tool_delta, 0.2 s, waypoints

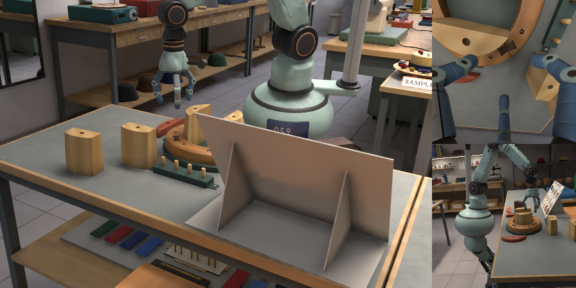R -114 417 1309, 2 100 -3, -75 0 -66, 83, tips 0 -49 146, 43 25 146, -42 25 147. Base. Camera 591, 1 39 92, 100 -2 0

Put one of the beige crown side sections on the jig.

R500535500498499549499i500500500m500500500 B500500500
